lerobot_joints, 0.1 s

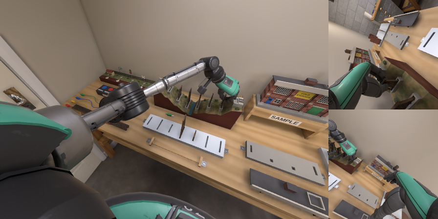R joints 5 98 24 127 -90 79 -139, 392 -306 1268, 0 0 -100, 100 0 0, 96, tips 15 -12 123, 21 106 124, 4 106 125, -13 107 122, -28 104 102. L joints 64 8 -55 55 77 -61 -76, 615 -53 1027, 41 -8 -91, 14 99 -2, 0, tips 16 -39 124, 24 -54 125, 6 -53 125, -10 -43 56, -22 -42 51. Torso joints 379. Base. Head 24 46. Camera 82 32 1437, 62 28 -73, 41 -91 -1
{"right_j1.pos": 4.8, "right_j2.pos": 97.7, "right_j3.pos": 24.4, "right_j4.pos": 127.1, "right_j5.pos": -90.3, "right_j6.pos": 78.9, "right_j7.pos": -139.1, "right_grip.pos": 100, "right_thumb_x.pos": 15.0, "right_thumb_y.pos": -12.0, "right_thumb_z.pos": 123.1, "right_index_x.pos": 21.1, "right_index_y.pos": 105.6, "right_index_z.pos": 124.2, "right_middle_x.pos": 4.0, "right_middle_y.pos": 106.3, "right_middle_z.pos": 125.3, "right_ring_x.pos": -12.5, "right_ring_y.pos": 106.7, "right_ring_z.pos": 121.6, "right_little_x.pos": -28.1, "right_little_y.pos": 104.4, "right_little_z.pos": 102.2, "left_j1.pos": 64.4, "left_j2.pos": 8.0, "left_j3.pos": -54.8, "left_j4.pos": 54.8, "left_j5.pos": 77.4, "left_j6.pos": -60.6, "left_j7.pos": -76.2, "left_grip.pos": 0, "left_thumb_x.pos": 15.6, "left_thumb_y.pos": -39.1, "left_thumb_z.pos": 124.2, "left_index_x.pos": 23.8, "left_index_y.pos": -54.3, "left_index_z.pos": 124.9, "left_middle_x.pos": 6.5, "left_middle_y.pos": -53.0, "left_middle_z.pos": 125.1, "left_ring_x.pos": -9.8, "left_ring_y.pos": -42.9, "left_ring_z.pos": 55.6, "left_little_x.pos": -21.7, "left_little_y.pos": -41.5, "left_little_z.pos": 51.0, "t1.pos": 378.8, "forward.pos": 0.0, "left.pos": 0.0, "turn_left.pos": 0.0, "pan.pos": 24.0, "tilt.pos": 46.0}

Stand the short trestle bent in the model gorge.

{"right_j1.pos": 4.8, "right_j2.pos": 97.7, "right_j3.pos": 24.4, "right_j4.pos": 127.1, "right_j5.pos": -90.3, "right_j6.pos": 78.8, "right_j7.pos": -139.1, "right_grip.pos": 100, "right_thumb_x.pos": 14.9, "right_thumb_y.pos": -12.0, "right_thumb_z.pos": 123.1, "right_index_x.pos": 21.1, "right_index_y.pos": 105.6, "right_index_z.pos": 124.2, "right_middle_x.pos": 3.9, "right_middle_y.pos": 106.3, "right_middle_z.pos": 125.3, "right_ring_x.pos": -12.6, "right_ring_y.pos": 106.7, "right_ring_z.pos": 121.6, "right_little_x.pos": -28.1, "right_little_y.pos": 104.3, "right_little_z.pos": 102.2, "left_j1.pos": 64.4, "left_j2.pos": 7.4, "left_j3.pos": -54.5, "left_j4.pos": 53.2, "left_j5.pos": 78.1, "left_j6.pos": -61.0, "left_j7.pos": -76.9, "left_grip.pos": 0, "left_thumb_x.pos": 18.0, "left_thumb_y.pos": -52.9, "left_thumb_z.pos": 119.2, "left_index_x.pos": 22.3, "left_index_y.pos": -47.7, "left_index_z.pos": 122.4, "left_middle_x.pos": 5.7, "left_middle_y.pos": -47.2, "left_middle_z.pos": 121.6, "left_ring_x.pos": -9.9, "left_ring_y.pos": -42.8, "left_ring_z.pos": 55.7, "left_little_x.pos": -21.1, "left_little_y.pos": -40.7, "left_little_z.pos": 51.8, "t1.pos": 378.8, "forward.pos": 0.0, "left.pos": 0.1, "turn_left.pos": 0.0, "pan.pos": 24.0, "tilt.pos": 46.0}
